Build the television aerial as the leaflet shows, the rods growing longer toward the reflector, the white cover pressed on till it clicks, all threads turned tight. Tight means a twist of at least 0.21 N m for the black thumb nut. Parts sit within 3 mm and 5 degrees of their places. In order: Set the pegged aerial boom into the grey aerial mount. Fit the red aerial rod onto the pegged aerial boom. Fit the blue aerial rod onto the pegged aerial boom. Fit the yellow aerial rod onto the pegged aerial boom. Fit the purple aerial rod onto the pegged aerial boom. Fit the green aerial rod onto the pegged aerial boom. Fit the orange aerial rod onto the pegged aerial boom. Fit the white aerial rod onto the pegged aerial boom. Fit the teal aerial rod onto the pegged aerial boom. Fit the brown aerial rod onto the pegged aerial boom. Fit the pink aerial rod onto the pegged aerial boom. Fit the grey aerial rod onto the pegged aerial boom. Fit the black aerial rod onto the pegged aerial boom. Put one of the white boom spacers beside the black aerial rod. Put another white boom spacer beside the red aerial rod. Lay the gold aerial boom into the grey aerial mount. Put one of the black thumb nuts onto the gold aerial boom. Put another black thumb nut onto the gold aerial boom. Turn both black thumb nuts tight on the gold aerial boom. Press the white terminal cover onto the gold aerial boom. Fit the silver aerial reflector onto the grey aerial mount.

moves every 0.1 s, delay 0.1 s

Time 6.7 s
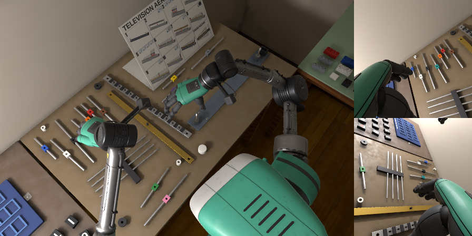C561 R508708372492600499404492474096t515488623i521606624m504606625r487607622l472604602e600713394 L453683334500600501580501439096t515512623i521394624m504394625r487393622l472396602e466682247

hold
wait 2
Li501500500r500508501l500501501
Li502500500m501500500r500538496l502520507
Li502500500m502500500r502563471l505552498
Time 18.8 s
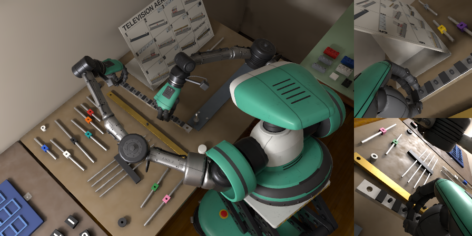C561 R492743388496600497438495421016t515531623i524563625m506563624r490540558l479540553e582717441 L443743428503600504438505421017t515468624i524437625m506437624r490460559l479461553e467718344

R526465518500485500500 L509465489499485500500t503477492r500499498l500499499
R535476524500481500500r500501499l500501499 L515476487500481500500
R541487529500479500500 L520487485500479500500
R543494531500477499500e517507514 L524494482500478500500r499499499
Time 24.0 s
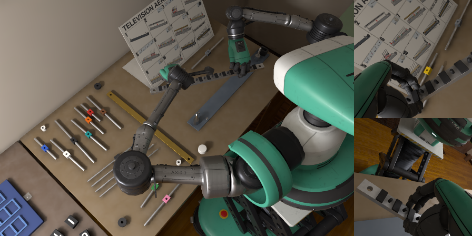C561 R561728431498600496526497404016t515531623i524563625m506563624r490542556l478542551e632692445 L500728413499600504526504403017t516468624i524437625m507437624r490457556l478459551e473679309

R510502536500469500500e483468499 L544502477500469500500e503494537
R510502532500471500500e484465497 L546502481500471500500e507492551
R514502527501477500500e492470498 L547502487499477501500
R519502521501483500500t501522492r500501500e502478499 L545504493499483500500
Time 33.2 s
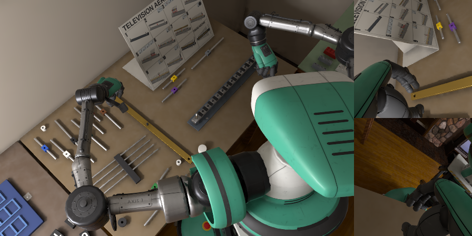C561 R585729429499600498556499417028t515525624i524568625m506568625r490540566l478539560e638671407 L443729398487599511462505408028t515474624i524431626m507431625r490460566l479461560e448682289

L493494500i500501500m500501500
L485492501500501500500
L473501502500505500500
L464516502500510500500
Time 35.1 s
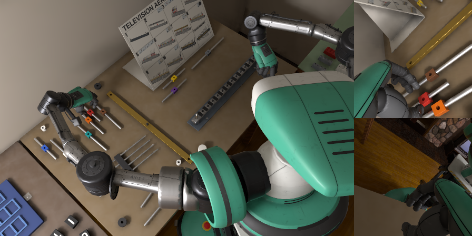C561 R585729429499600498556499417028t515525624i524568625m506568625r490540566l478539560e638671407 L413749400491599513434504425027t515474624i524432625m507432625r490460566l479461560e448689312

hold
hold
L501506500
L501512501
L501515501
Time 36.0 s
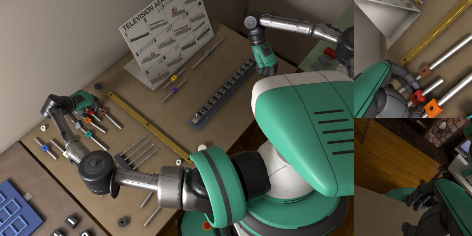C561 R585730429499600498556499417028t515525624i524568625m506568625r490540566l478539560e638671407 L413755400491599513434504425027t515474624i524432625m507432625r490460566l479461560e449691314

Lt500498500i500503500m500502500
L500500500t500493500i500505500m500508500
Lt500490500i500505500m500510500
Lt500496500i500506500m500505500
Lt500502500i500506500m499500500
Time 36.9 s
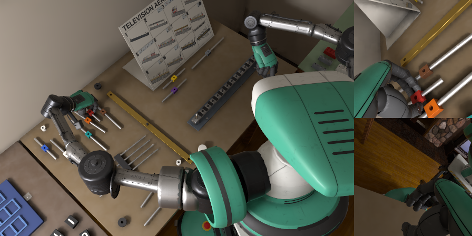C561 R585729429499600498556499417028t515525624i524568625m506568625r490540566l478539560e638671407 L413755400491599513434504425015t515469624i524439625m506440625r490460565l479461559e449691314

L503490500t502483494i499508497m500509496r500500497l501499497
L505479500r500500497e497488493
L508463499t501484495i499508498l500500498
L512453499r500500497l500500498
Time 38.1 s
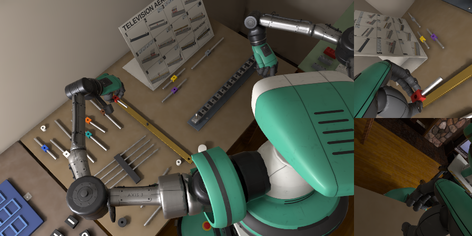C561 R585730429499600498556499417028t515525624i524568625m506568625r490540566l478539560e638671407 L447727398491599514434504425013t515467624i524439625m506440625r490459557l478459552e447683294

L566500497
L566500496
L565500496e499497508
L565499496e499495513
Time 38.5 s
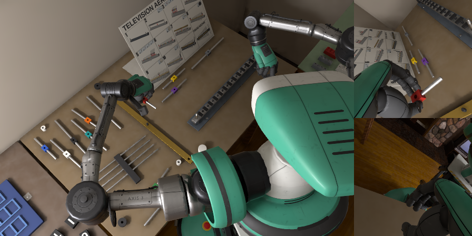C561 R585729429499600498556499417028t515525624i524568625m506568625r490540566l478539560e638671407 L474727397491599514434504425013t515467624i524439625m506440625r490458556l478458551e448683291

L565499497
L565500496499500500500
L565503497
L562508497
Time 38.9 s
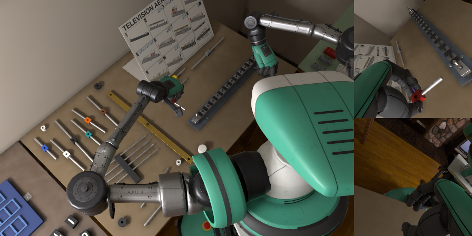C561 R585729429499600498556499417028t515525624i524568625m506568625r490540566l478539560e638671407 L500727396491599513434504425013t515467624i524439625m506440625r490458556l478458551e447681299

L553517497
L542524497
L528525498
L516520498
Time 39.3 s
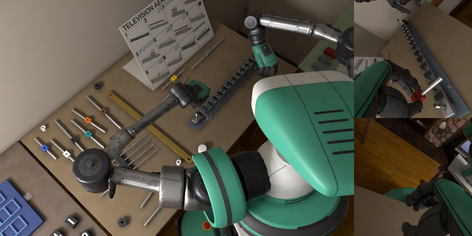C561 R585729429499600498556499417028t515525624i524568625m506568625r490540566l478539560e638671407 L522733395491599513434504425013t515467624i524439625m506440625r490458556l478458551e448682313

L506512499
hold
hold
hold
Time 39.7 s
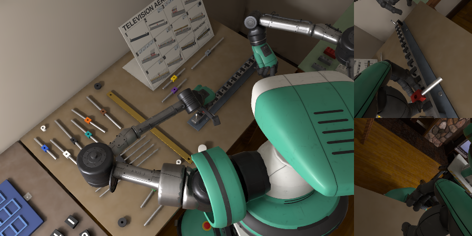C561 R585729429499600498556499417028t515525624i524568625m506568625r490540566l478539560e638671407 L526739394491599513434504425013t515467624i524439625m506440625r490458556l478458551e449684317

L500503500501503500500
L500507501501505500500
L500509501
L500508500
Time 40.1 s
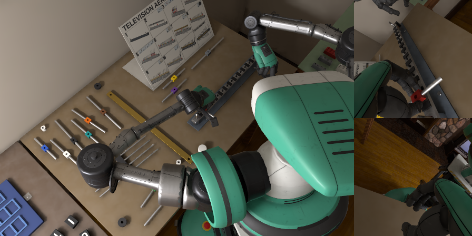C561 R585729429499600498556499417028t515525624i524568625m506568625r490540566l478539560e638671407 L526741395492599514431505428013t515467624i524439625m506440625r490458556l478458551e449685316

hold
hold
hold
L500503500t501488496i499505498m499507497r500499500
Lt500496499i500502499m500503499r500499500
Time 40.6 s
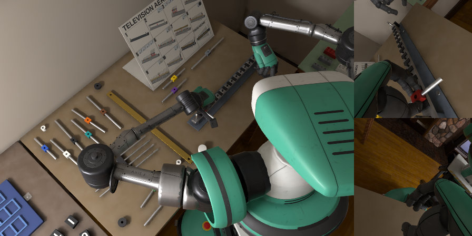C561 R585729429499600498556499417028t515525624i524568625m506568625r490540566l478539560e638671407 L526742395492599515431505428013t515467624i524439625m507440625r490458556l478458551e449686316

Lt500501500i500499500m500499500r500501500
Lt500501500i500499500m500499500r500501500
L499503500t500502500i500498500m500498500
Lt500503500i500497500m500498500
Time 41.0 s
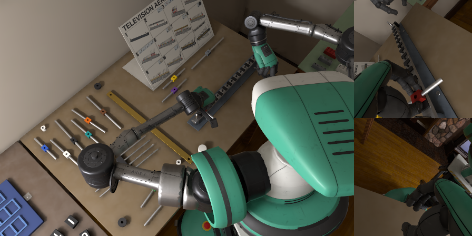C561 R585729429499600498556499417028t515525624i524568625m506568625r490540566l478539560e638671407 L526742395492599515431505428015t514468624i524438625m506438626r490458556l478458551e449686317

L499502500t501506500i500494500m500494499r500500501l500501501
L499500500500500500500t501508500i500494500m500496499r500502503
L499498499t501509501m500497500r500501506l501502505
L498496499t500509501l501501503e500496498
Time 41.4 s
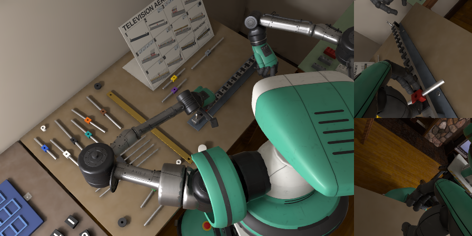C561 R585730429499600498556499417028t515525624i524568625m506568625r490540566l478539560e638671407 L527742395492599514431505428021t515469623i524433625m506433625r490459557l478459552e449686317

L498493498t500509501i499500500r500500503l501501506e500494498
L498491498t499510501i500501500r500500502l500501504
L499489498r500500502l500501504
L498487499t499508502r500500502
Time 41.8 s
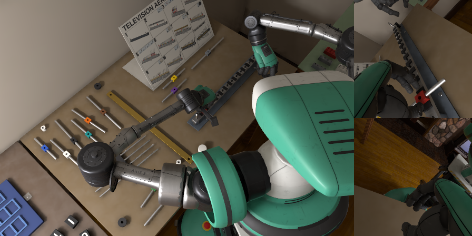C561 R585729429499600498556499417028t515525624i524568625m506568625r490540566l478539560e638671407 L526740395492599514431505428025t516472623i524432625m506432626r490459562l479460557e449684317

L491485498r500500502
L482485498r500500502
L467487500t501500500
L453491503500499500500t501495499
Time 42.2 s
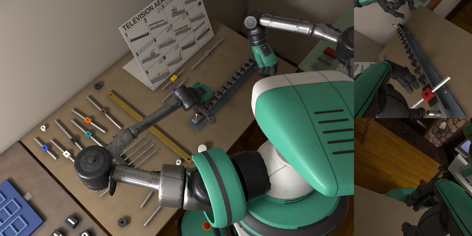C561 R585730429499600498556499417028t515525624i524568625m506568625r490540566l478539560e638671407 L523734394492599514431505428033t514480625i524432625m506432626r490460565l478461559e448682313

L443497507499491499500t500494499
L438503510498481498500t500495499
L438505511498472498500
L441505511498466498500
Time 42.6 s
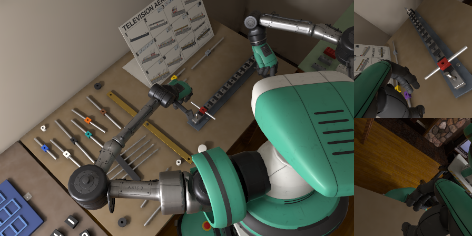C561 R585729429499600498556499417028t515525624i524568625m506568625r490540566l478539560e638671407 L501733397492599512440505420028t515475625i524432625m506432626r490460566l478461559e447683300

L445505510499464498500
L448505509499463498500
L451504507499463498500
L453504504500463497500
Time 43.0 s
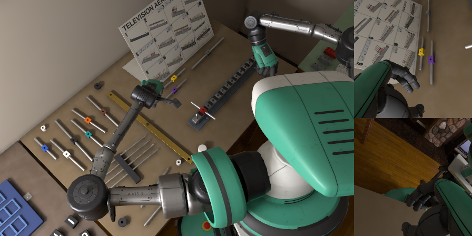C561 R585729429499600498556499417028t515525624i524568625m506568625r490540566l478539560e638671407 L481735400491599507478505403027t515474624i524432625m506432626r490460566l478461559e447683295

L455504502501463497500e500498502
L455504500501463498500e500498504
L457503498501463498500e500499506
L458504495501463498500e499500504
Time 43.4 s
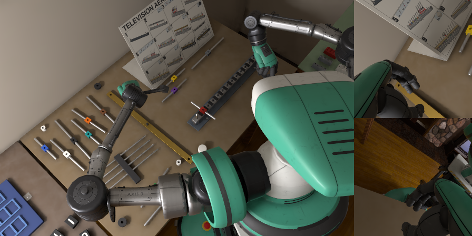C561 R585729429499600498556499417028t515525624i524568625m506568625r490540566l478539560e638671407 L459736401495600502535504406027t515474624i524432625m506432626r490460566l478461559e447683295

L459503493502463498500
L459504491502463499500
L459503489503463499500
L460504486503463499500
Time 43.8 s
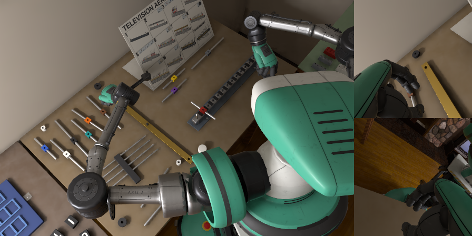C561 R585730429499600498556499417028t515525624i524568625m506568625r490540566l478539560e638671407 L442738398498600503577503436027t515474624i524432625m506432626r490460566l478461559e447683296

L461503484503463499500
L461503482503463500500
L461504480503463501500
L461504478503464501500
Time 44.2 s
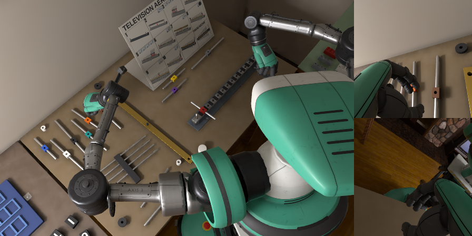C561 R585729429499600498556499417028t515525624i524568625m506568625r490540566l478539560e638671407 L426740392498600506598503483027t515474624i524432625m506432626r490460566l478461559e447684299

L461504475503464501500
L460504472503464501500e500498508
L458504469503463502500
L455504468503464502500
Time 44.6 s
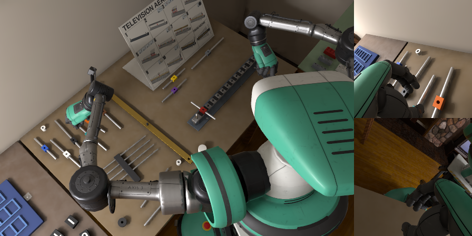C561 R585729429499600498556499417028t515525624i524568625m506568625r490540566l478539560e638671407 L412741383494599509596503527027t515474624i524432625m506432626r490460566l478461559e447685301

L452506465502467502500
L449507464501472502500
L452508468501483502500
L457510474
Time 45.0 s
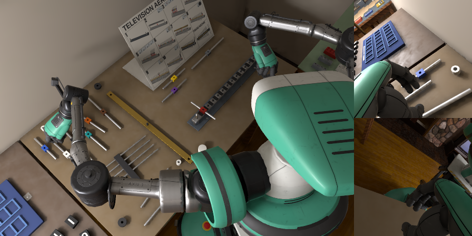C561 R585730429499600498556499417028t515525624i524568625m506568625r490540566l478539560e638671407 L393744370488599508572503569027t515474624i524432625m506432626r490460566l478461559e447685305

L467511483500499501500
L478511491
L490507498
hold
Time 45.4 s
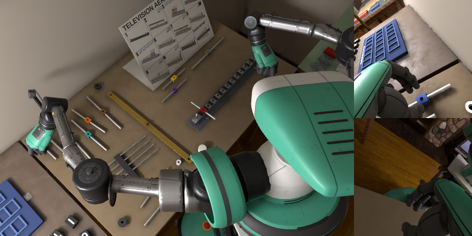C561 R585729429499600498556499417028t515525624i524568625m506568625r490540566l478539560e638671407 L376749360487599507564503577027t515474624i524432625m506432626r490460566l478461559e447687307

L500499500
hold
hold
L501505501
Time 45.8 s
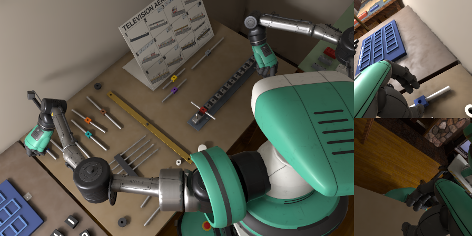C561 R585729429499600498556499417028t515525624i524568625m506568625r490540566l478539560e638671407 L375749360486599507564503576027t515474624i524432625m506432626r490460566l478461559e448687307

L502511502500500501500
L502513502
L501511501
L501507500
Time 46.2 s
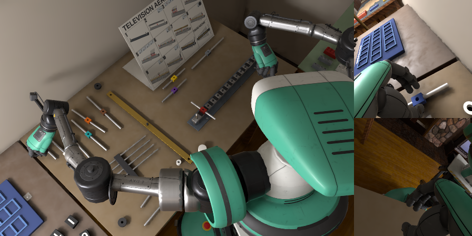C561 R585730429499600498556499417028t515525624i524568625m506568625r490540566l478539560e638671407 L375753360486599507564504576027t515474624i524432625m506432626r490460566l478461559e448689308

hold
hold
hold
Lt500495500i500504500m500506500
Lt500490500i500510500
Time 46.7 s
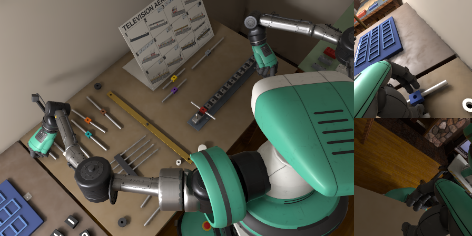C561 R585729429499600498556499417028t515525624i524568625m506568625r490540566l478539560e638671407 L376755360486599507564504576027t515474624i524432625m506432626r490460566l478461559e448689308

Lm500506499
Lt500496500i499505500m500506500
Lt500497499i499501499m500503499
Lt501490496i499504498m499505497r500500498l501500498
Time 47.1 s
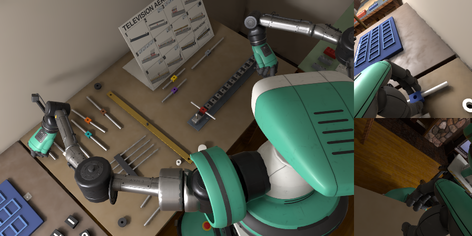C561 R585729429499600498556499417028t515525624i524568625m506568625r490540566l478539560e638671407 L376755360486599507564504576015t515469625i524439626m507438626r490460566l478461559e448689308

Lt502483494i499506497m499507496r500500497
Lt502483494i499507498l501500497
L502495501i498508498r500500497
L506487504r500500497l501500497e500493498
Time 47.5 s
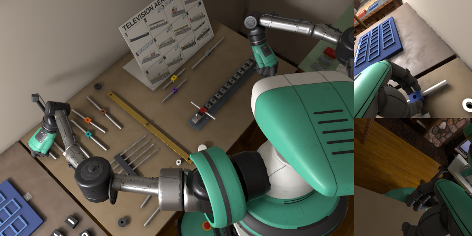C561 R585729429499600498556499417028t515525624i524568625m506568625r490540566l478539560e638671407 L376755360486599507564504576013t515467624i524439625m506439625r490460563l479461557e448689308

L516482511m500508497e500491497
L530484521r500500497l500500498e500493501
L543489529500504500500t501485495i499509497l500500498e500496501
L550492535500512500500
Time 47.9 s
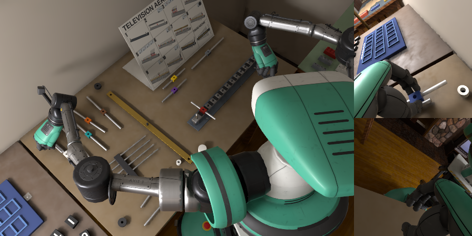C561 R585730429499600498556499417028t515525624i524568625m506568625r490540566l478539560e638671407 L384749366485599508565504576013t515467624i523439625m506439625r490460560l479461554e448687308

L553493536500522499500r500499498l500499498
L553495536500530499500
L551495534500535499500
L548495532500537499500i499508497r499499499l500499499
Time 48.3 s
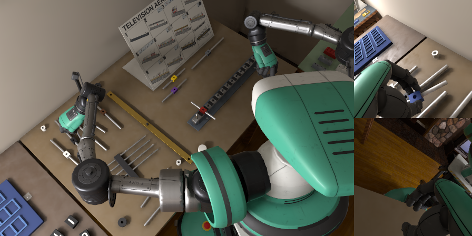C561 R585730429499600498556499417028t515525624i524568625m506568625r490540566l478539560e638670407 L405746381488599512586504551013t515467624i524439625m506439625r491459557l479460552e447686306

L546495528500537499500
L544495525500537500500
L543496523500537500500r500499499l500499499
L543496521500537499500
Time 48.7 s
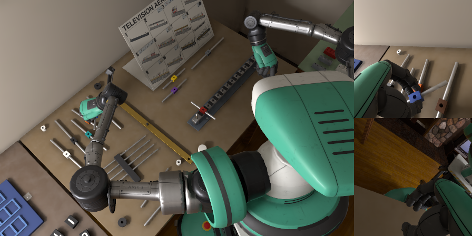C561 R585730429499600498556499417028t515525624i524568625m506568625r490540566l478539560e638670407 L424744393495599515600505502013t515467624i524439625m506439625r490458557l478459551e447685301

L542496518500537499500e500496490
L542495516500537499500e500495489
L542495514501537499500
L543495512501537499500
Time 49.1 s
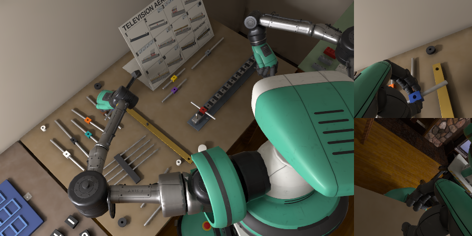C561 R585729429499600498556499417028t515525624i524568625m506568625r490540566l478539560e638671407 L442742400503599515588504452013t515467624i524439625m506439625r490458556l478458551e447684297

L543496510500537499500
L543495509500537500500
L544495508501537500500
L545495506501537499500
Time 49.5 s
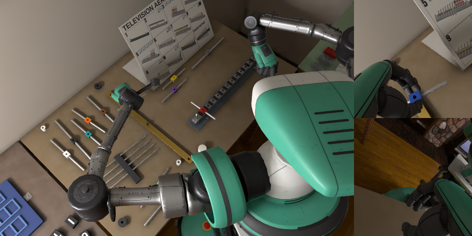C561 R585729429499600498556499417028t515525624i524568625m506568625r490540566l478539560e638670407 L460741404510599511552504415013t515467624i524439625m506439625r490458556l478458551e447684295

L547495504500537499500
L548495502500537499500
L550495500500537499500e500498515
L552495498500537499500e500498518
